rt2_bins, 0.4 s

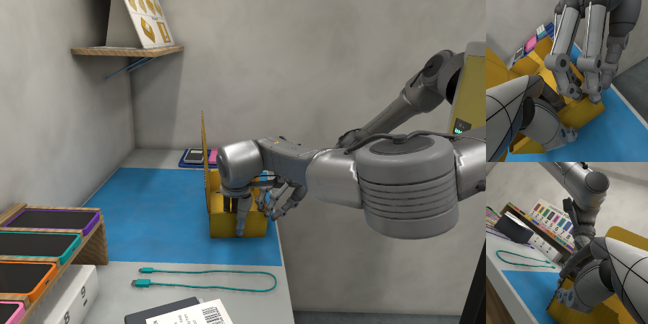R 551 -17 912, 54 34 -77, 64 42 64, 24, tips 17 40 133, 26 74 136, 7 86 133, -11 66 131. L 630 -9 874, 1 5 -100, -7 100 5, 5, tips 16 -37 135, 24 -58 135, 6 -58 134, -12 -58 132. Base. Camera 633 732 1316, -1 -94 -34, -100 0 3

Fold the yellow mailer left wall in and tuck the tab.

0 129 128 131 128 128 128 235 128 128 128 128 128 128 128 128 128 128 128 128 128 128 128 128 128 128 255 128 128 128 128 128 128 128 127 128 128 128 128 128 128 128
